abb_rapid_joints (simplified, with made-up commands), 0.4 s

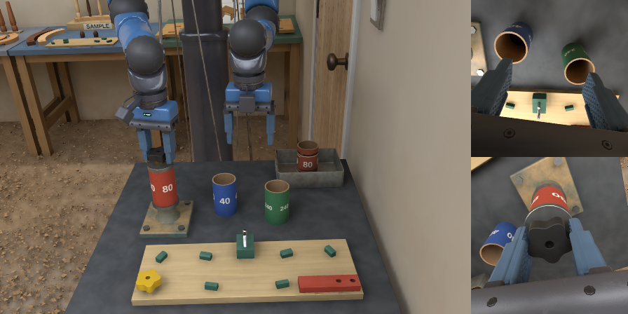R joints -19 37 55 0 -93 -147, 614 -30 181, 0 0 -100, -24 -97 0, 44. L joints -5 22 83 0 -105 0, 565 169 195, 0 0 -100, 10 100 0, 80. Torso joints 832. Base. Camera 1460 193 640, -87 -6 -48, -4 100 -4
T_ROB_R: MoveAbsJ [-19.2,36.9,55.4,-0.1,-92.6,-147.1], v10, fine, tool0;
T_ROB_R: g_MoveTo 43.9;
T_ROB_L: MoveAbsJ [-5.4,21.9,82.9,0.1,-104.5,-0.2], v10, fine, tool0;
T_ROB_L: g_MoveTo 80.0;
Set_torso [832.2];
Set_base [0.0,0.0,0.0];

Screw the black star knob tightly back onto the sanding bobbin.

T_ROB_R: MoveAbsJ [-19.3,36.7,55.9,-0.4,-92.5,-98.3], v10, fine, tool0;
T_ROB_R: g_MoveTo 31.9;
